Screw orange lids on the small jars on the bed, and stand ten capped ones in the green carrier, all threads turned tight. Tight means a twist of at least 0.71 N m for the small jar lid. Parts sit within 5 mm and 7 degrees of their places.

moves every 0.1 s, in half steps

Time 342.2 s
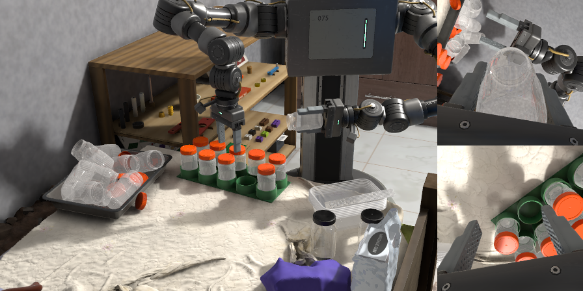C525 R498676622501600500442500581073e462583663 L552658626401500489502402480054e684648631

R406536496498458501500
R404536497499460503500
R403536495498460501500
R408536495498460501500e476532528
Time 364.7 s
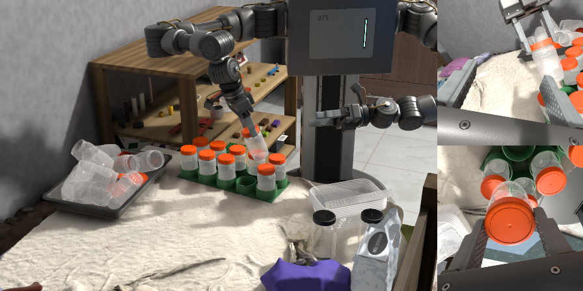C525 R518671637534594504471507595054e451605676 L564658627401500489491562578075e694642631

R480510514497500538500e526450460 L500500500610500513500
R482508514498500535500e530448458 L500498500610500513500
R484506513497500533500e534454456 L500500500609500512500
R486502512498500528500e532462461 L500500500599500510500
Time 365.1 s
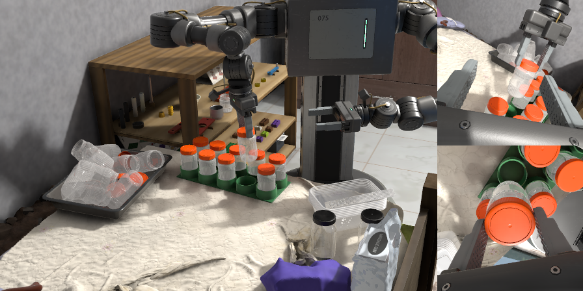C525 R514673640509600501470502595054e456595668 L564658627401500489489487599075e694646633

R490502507498500519500e522474473 L500500500583500509500
R496502505498500510500e511488486 L500500500557500507500
R498500501 L500498500526500502500
hold
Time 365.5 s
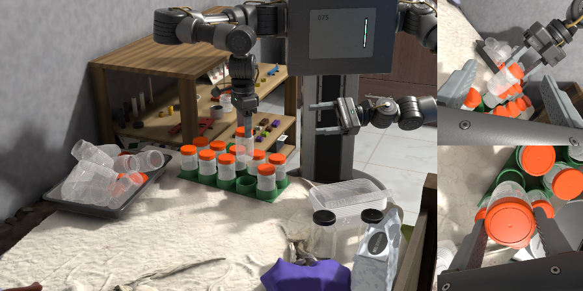C525 R513673641500600499469500595054e460592664 L563658627401500489490447584075e695647634

hold
hold
R501508502 L500500500520500503500
R501518502502500499500e505494497 L500500500543500505500
R503536501e509494491 L500500500564500508500
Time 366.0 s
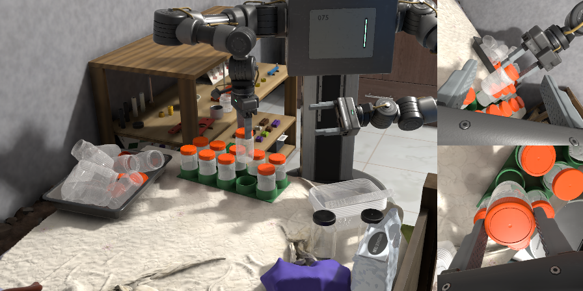C525 R513675641500600500469500595054e460592664 L563658627401500489491435575075e695649635

R504552500502500499500e512498485 L502498499579500509500
R503572501504500498500e511516483 L502500499586500510500
R501582502e511538483 L500502500588500509500
R500580500e506548486 L498502501586500510500e501512506
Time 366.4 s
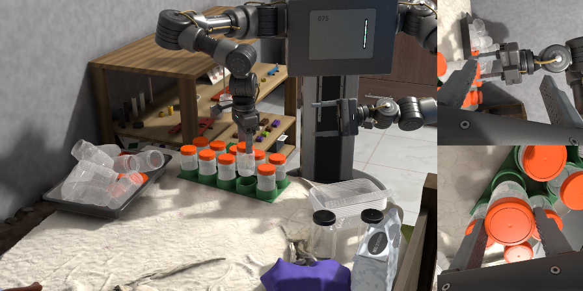C525 R514689641501600502469498595054e462595660 L564659627401500489497404526075e696652636

R500570500 L500496500583500509500
R500552500 L501498502572500508500
R501538502 L501502502557500507500
R500522500 L500500500533500503500
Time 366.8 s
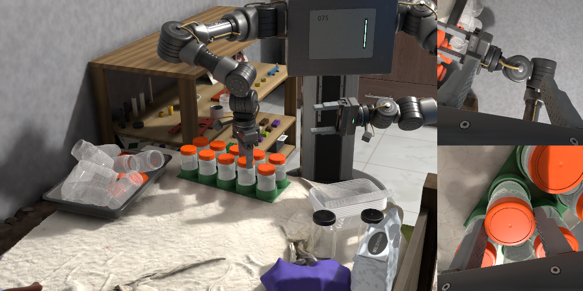C525 R514700641501600502469498595054e463603658 L564658627401500489502402479075e696654638

R500510500500500500510
hold
hold
R500502500
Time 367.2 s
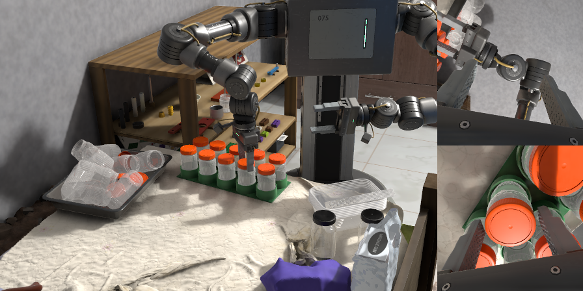C525 R514702641501600502469498595064e463604658 L564658627401500489503405470075e696654638

hold
hold
hold
R498488501
R498472501500500500526
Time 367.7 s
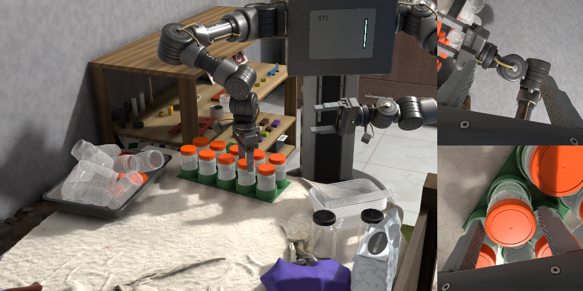C525 R514702641501600502469498595064e463604658 L564658627401500489503405470075e696654638

R493446499
R487426497
R479412497
R471408497e481438537
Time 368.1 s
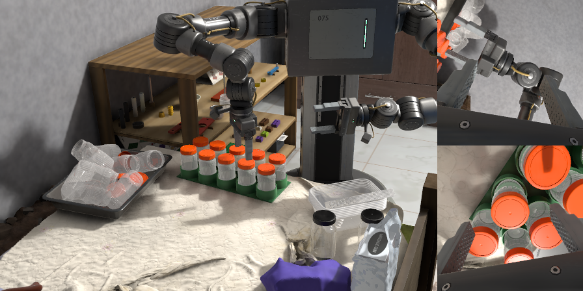C525 R511688641501600502470498595090e460595663 L564658627401500489503405470075e696654638

R472422498e486438534
R477440498e494444528
R488468499
hold
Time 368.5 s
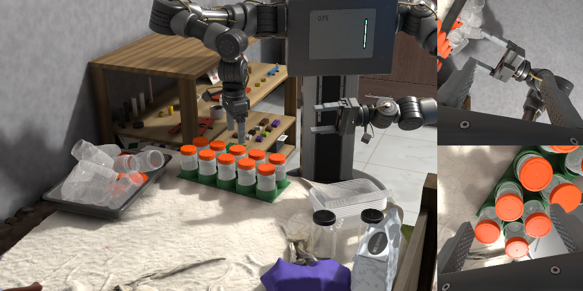C525 R507675640501600502469499595090e458585669 L564658627401500489503405470075e696654638

hold
hold
hold
R500500500
